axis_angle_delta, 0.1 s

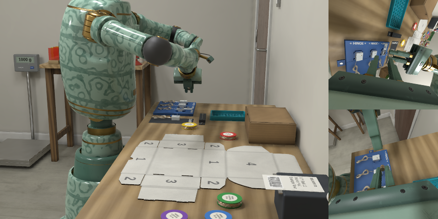R 387 -6 915, 0 71 -71, 100 1 0, 11. L 387 63 940, 0 -70 -71, 0 -71 70, 27. Base. Camera 517 -1731 1252, -13 96 -24, 99 13 0

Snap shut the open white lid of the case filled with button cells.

right position: 0.0 -0.1 0.0; rotation: 0.74 0.61 0.28 0.3; gripper: 0.8
left position: 0.0 -3.3 -0.1; rotation: 0.10 -0.68 0.73 0.7
base: 0.0 0.0 0.0
